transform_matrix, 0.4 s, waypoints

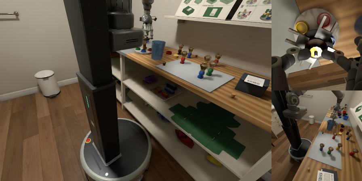R 598 371 1014, 0 0 -100, -41 -91 0, 22, tips 0 -25 158, 30 95 176, 0 20 161, -30 95 176. Base. Camera -310 -583 1226, 54 64 -55, 78 -63 3
matrix: 0.914 -0.407 0.002 0.598 -0.407 -0.914 0.002 0.371 0.001 -0.003 -1.000 1.014; gripper: 0.022; thumb: 0.000 -0.025 0.158; index: 0.030 0.095 0.176; middle: 0.000 0.020 0.161; ring: -0.030 0.095 0.176
base: 0.000 0.000 0.000

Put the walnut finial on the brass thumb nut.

matrix: 0.913 -0.408 0.001 0.596 -0.408 -0.913 0.002 0.369 0.000 -0.003 -1.000 1.028; gripper: 0.030; thumb: 0.000 -0.027 0.158; index: 0.030 0.117 0.163; middle: 0.000 0.024 0.161; ring: -0.030 0.117 0.163
